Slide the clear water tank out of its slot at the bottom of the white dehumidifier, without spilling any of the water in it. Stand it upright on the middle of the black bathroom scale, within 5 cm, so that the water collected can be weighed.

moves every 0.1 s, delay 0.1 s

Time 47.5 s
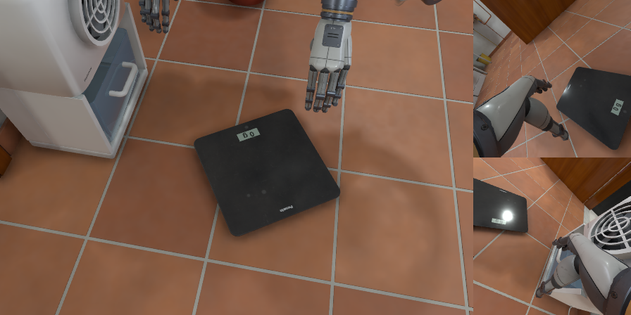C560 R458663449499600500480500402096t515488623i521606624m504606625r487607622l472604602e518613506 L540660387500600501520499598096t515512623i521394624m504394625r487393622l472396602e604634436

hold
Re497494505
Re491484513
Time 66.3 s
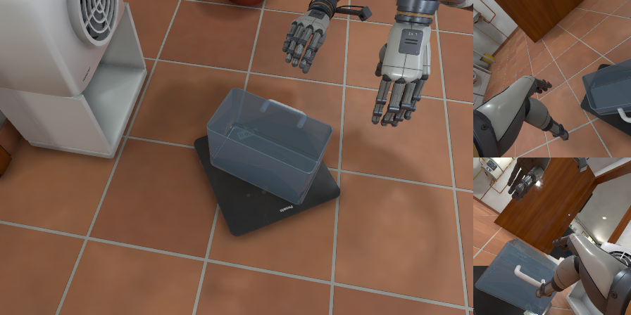C560 R538673411466563430473422443096t515488623i521605624m504606625r488607622l472604602e514625490 L567647368501600501520499598096t515512623i521394624m504394625r487393622l472396602e621632425

hold
hold
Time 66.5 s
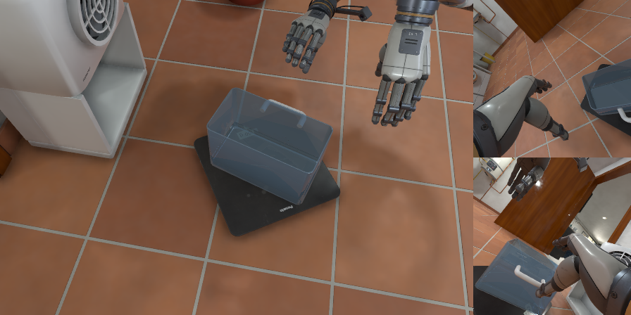C560 R538673411466563430473422443096t515488623i521605624m504606625r488607622l472604602e514625490 L567647368501600501520499598096t515512623i521394624m504394625r487393622l472396602e621632425

hold
hold
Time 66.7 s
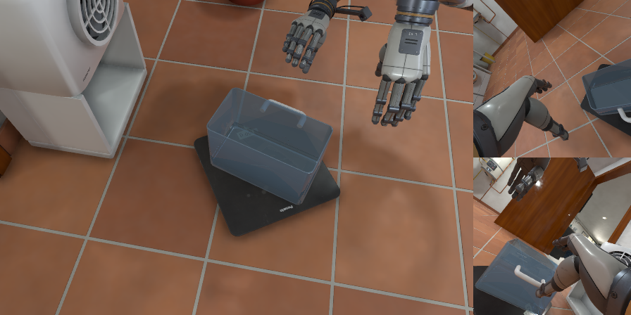C560 R538673411466563430473422443096t515488623i521605624m504606625r488607622l472604602e514625490 L567647368501600501520499598096t515512623i521394624m504394625r487393622l472396602e621632425

hold
hold
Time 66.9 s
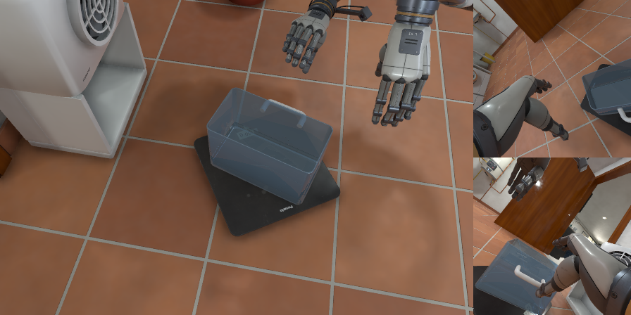C560 R538673411466563430473422443096t515488623i521605624m504606625r488607622l472604602e514625490 L567647368501600501520499598096t515512623i521394624m504394625r487393622l472396602e621632425

hold
hold
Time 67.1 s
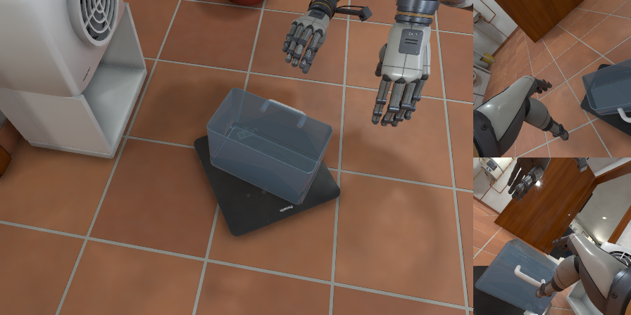C560 R538673411466563430473422443096t515488623i521605624m504606625r488607622l472604602e514625490 L567647368501600501520499598096t515512623i521394624m504394625r487393622l472396602e621632425

hold
hold
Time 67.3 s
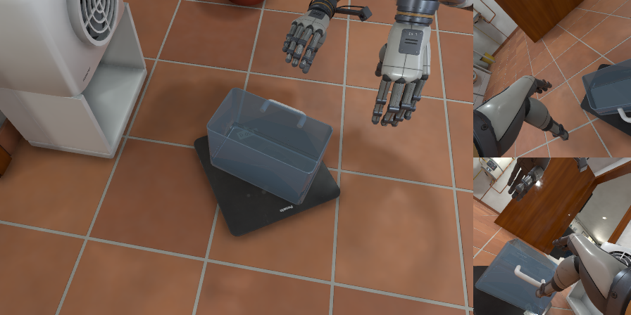C560 R538673411466563430473422443096t515488623i521605624m504606625r488607622l472604602e514625490 L567647368501600501520499598096t515512623i521394624m504394625r487393622l472396602e621632425

hold
hold
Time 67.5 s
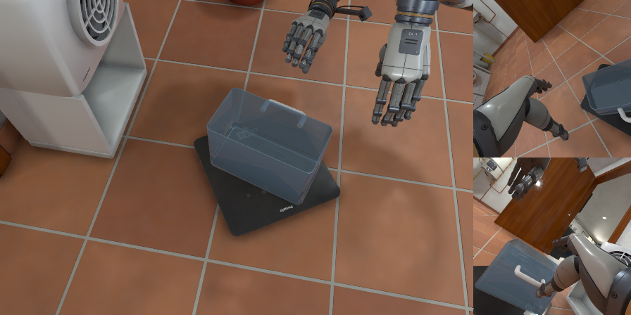C560 R538673411466563430473422443096t515488623i521605624m504606625r488607622l472604602e514625490 L567647368501600501520499598096t515512623i521394624m504394625r487393622l472396602e621632425

hold
hold
